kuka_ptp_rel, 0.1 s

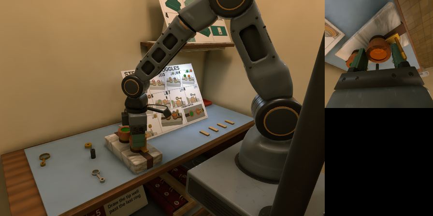R joints -34 23 118 0 40 -30, 389 223 942, 0 0 -100, -90 44 0, 61. Torso joints 528. Base. Camera -129 553 1291, 71 -60 -36, -64 -77 3

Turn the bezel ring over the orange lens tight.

GRIP(41.7)
